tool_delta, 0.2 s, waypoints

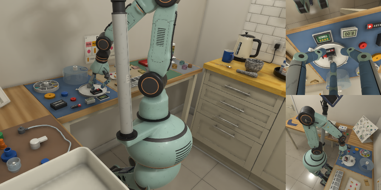R -199 502 1024, -18 97 14, -98 -18 -5, 41, tips 0 -29 147, 25 14 147, -25 14 147. Base. Camera 582, 4 47 88, 100 -10 0

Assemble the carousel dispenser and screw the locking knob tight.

R520512500498501456499t500500500i500500500m500500500
